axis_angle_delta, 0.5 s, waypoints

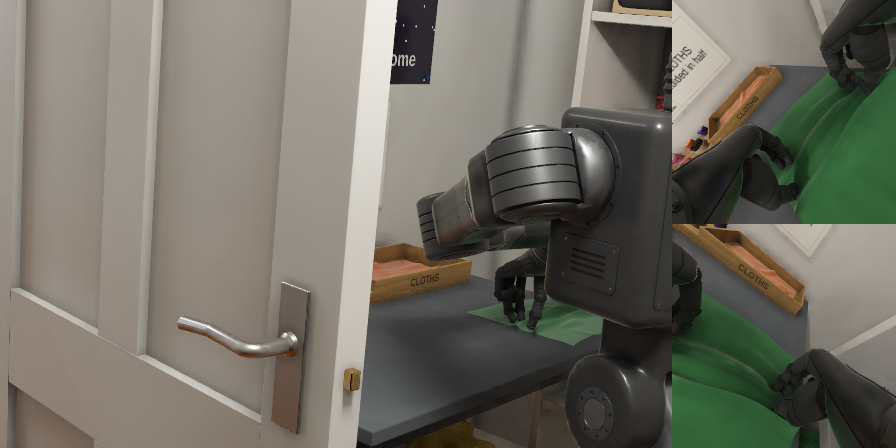R 531 -373 15, 1 0 -100, 98 19 1, 5, tips 15 35 124, 24 56 126, 6 55 125, -10 40 66, -21 39 60. L 481 -199 16, 1 0 -100, -100 2 -1, 24, tips 15 -22 125, 24 -60 126, 6 -61 125, -10 -40 66, -22 -39 60. Base. Camera -930 1049 537, 84 -50 -20, -50 -86 8

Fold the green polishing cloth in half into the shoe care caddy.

right position: 0.2 0.1 -0.2; rotation: -0.19 -0.98 -0.02 0.5; gripper: 0.0; thumb: 0.0 0.6 0.0; index: 0.0 -0.8 -0.1; middle: 0.0 -0.8 0.0; ring: 0.0 0.0 0.0; little: 0.0 0.0 0.0
left position: 0.5 0.2 -0.2; rotation: 0.38 -0.92 0.06 0.6; gripper: 1.2; thumb: 0.1 -0.2 0.0; index: 0.0 1.2 -0.1; middle: 0.0 1.0 0.0; little: 0.1 0.1 0.0
base: 0.0 0.0 0.0
